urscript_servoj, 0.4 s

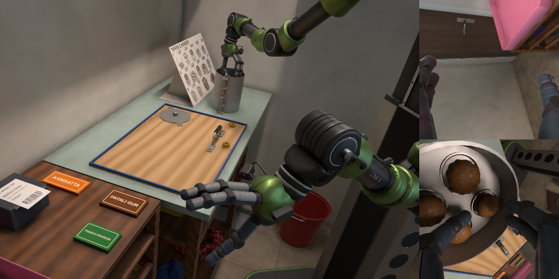R joints 77 42 55 11 -90 165, 220 -764 180, -14 51 -85, -49 71 51, 42, tips 0 -32 146, 12 26 147, -12 27 147. L joints 11 -6 129 0 -92 0, 566 316 294, 92 19 -34, -33 -6 -94, 126, tips 0 75 145, 12 -74 147, -12 -74 147. Torso joints 718. Base. Camera 672 670 663, -22 -84 -49, -97 19 12
servoj([1.3517, 0.7245, 0.9622, 0.1925, -1.5768, 2.8711]) # right
rq_move(170) # right
set_thumb([0.000, -0.032, 0.146]) # right
set_index([0.012, 0.026, 0.147]) # right
set_middle([-0.012, 0.027, 0.147]) # right
servoj([0.1962, -0.1046, 2.2441, -0.0019, -1.6093, -0.0005]) # left
rq_move(0) # left
set_thumb([0.000, 0.075, 0.145]) # left
set_index([0.012, -0.074, 0.147]) # left
set_middle([-0.012, -0.074, 0.147]) # left
set_torso([0.718])
set_base([0.000, 0.000, 0.0000])

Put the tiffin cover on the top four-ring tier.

servoj([1.3527, 0.7388, 1.0837, 0.1948, -1.7112, 2.8968]) # right
rq_move(175) # right
set_thumb([0.000, -0.029, 0.146]) # right
set_index([0.012, 0.027, 0.147]) # right
servoj([0.1975, -0.1064, 2.2452, -0.0010, -1.6084, -0.0013]) # left
set_base([0.000, 0.000, 0.0002])
